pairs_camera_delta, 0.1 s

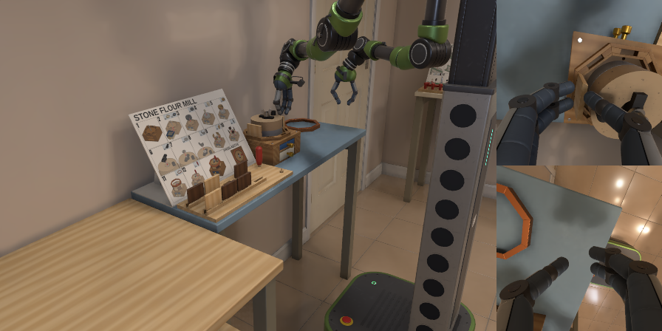R 419 -283 1770, 3 92 38, 96 7 -26, 26, tips 0 -22 146, 12 20 147, -12 21 147. L 132 -214 1582, -2 95 32, -57 25 -78, 11, tips 0 14 145, 12 -14 147, -12 -14 147. Base. Camera 1387, -3 -92 -38

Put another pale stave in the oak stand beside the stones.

R: position x=+0 y=+0 z=+0 rotation rx=+0.1 ry=+0.0 rz=+0.0 grip=+1 thumb thumb_x=+0 thumb_y=-1 thumb_z=+0 index index_x=+0 index_y=+0 index_z=+0 middle middle_x=+0 middle_y=+1 middle_z=+0 | L: position x=-1 y=-14 z=-29 rotation rx=+6.6 ry=-4.3 rz=+0.0 grip=+7 thumb thumb_x=+0 thumb_y=+4 thumb_z=+0 index index_x=+0 index_y=-3 index_z=+0 middle middle_x=+0 middle_y=-4 middle_z=+0 | base forward=+0 left=+0 turn_left=+0.0
